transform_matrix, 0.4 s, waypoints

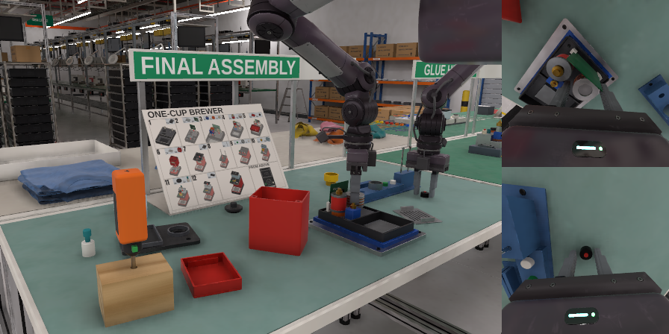R 345 -373 18, 0 0 -100, -99 -17 0, 34. L 340 -27 74, 0 -1 -100, 63 -77 0, 57. Base. Camera -271 778 374, 77 -60 -23, -61 -79 1
right matrix: 0.171 -0.985 -0.004 0.345 -0.985 -0.171 -0.004 -0.373 0.003 0.004 -1.000 0.018; gripper: 0.034
left matrix: 0.773 0.634 -0.003 0.340 0.634 -0.773 -0.006 -0.027 -0.006 0.003 -1.000 0.074; gripper: 0.057
base: 0.000 0.000 0.000

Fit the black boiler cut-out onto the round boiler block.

right matrix: 0.171 -0.985 -0.003 0.345 -0.985 -0.171 -0.005 -0.374 0.005 0.003 -1.000 0.020; gripper: 0.012
left matrix: 0.773 0.634 -0.003 0.340 0.634 -0.773 -0.006 -0.027 -0.006 0.002 -1.000 0.076
